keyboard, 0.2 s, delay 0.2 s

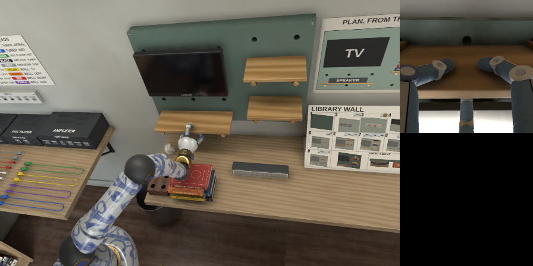R -213 971 944, 20 -4 98, -86 -49 15, 28, tips 0 -28 145, 24 13 146, -9 6 138. Base. Camera 1186, -13 73 67, 98 18 0

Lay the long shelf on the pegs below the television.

> d1 w1 z7 thumb 0 -3 1 index -1 -2 1 middle -5 1 1
